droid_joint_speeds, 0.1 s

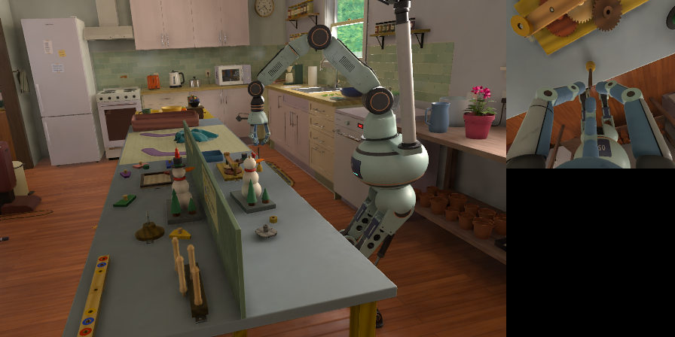R joints 6 30 95 1 47 124, 510 -53 143, 0 0 -100, -66 -76 0, 20, tips 0 -18 147, 15 9 147, -16 9 147. Torso joints 280. Base. Camera 531 1690 554, 1 -96 -30, -100 1 -5

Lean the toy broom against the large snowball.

[0.00, 0.19, 0.06, 0.01, -0.25, -0.01, 0.86, 0.000, 0.000, 0.000, 0.000, 0.000, 0.000, 0.000, 0.000, 0.000, 0.000, 0.000, 0.000, 0.00]
